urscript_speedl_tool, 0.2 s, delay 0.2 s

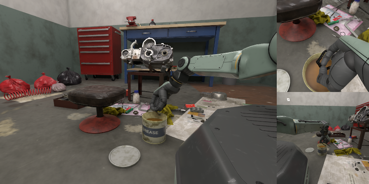R 79 242 618, -35 86 -36, -30 26 92, 0, tips 22 45 128, 26 65 130, 8 54 75, -13 52 68. Camera 380, 0 22 97, 100 0 0

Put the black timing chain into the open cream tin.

speedl(in_tool([0.000, 0.000, 0.000, 0.00, 0.00, 0.00]), a=5)
rq_move(254)
set_thumb([0.000, 0.000, 0.000])
set_index([0.000, 0.000, 0.000])
set_middle([0.000, 0.000, 0.000])
set_ring([0.000, 0.000, 0.000])
